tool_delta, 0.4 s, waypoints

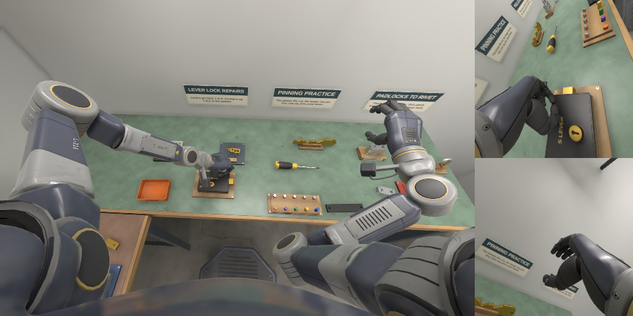R 382 384 356, 8 64 76, 7 -77 64, 50, tips 15 14 124, 21 79 126, 4 79 125, -12 80 122, -28 82 109. L -60 702 354, 0 100 1, -90 1 -44, 0, tips 18 -36 106, 19 -55 108, 6 -45 63, -10 -42 56, -22 -42 51. Base. Head 3 58. Camera 739, 0 85 53, 100 0 0

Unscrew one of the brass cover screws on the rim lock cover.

R500500500501500500500t500500500i500500500m500500500l500500499 L499501501499500479500t501492496i502508496m500501501r500500500l500500500 B500500500
